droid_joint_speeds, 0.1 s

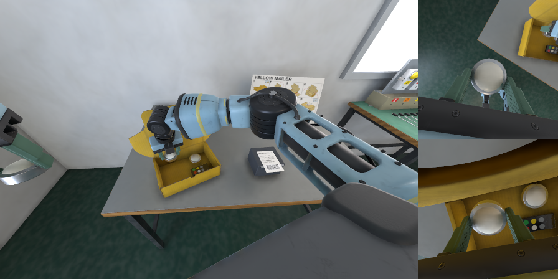R joints 116 9 -105 71 85 -70 61, 609 -27 106, 23 1 -97, 6 -100 0, 56. L joints 139 49 -84 117 106 -101 71, 426 209 364, 21 0 -98, 0 -100 0, 56. Torso joints 436. Base. Head -22 42. Camera 175 -31 553, 69 -28 -67, -38 -93 0

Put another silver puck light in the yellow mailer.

[-0.29, -0.15, -0.15, -0.33, -0.11, 0.27, -0.08, 0.54, -0.01, 0.01, -0.01, 0.00, -0.01, 0.01, -0.01, 0.54, 0.003, 0.000, 0.000, 0.00, 0.00, 0.00]
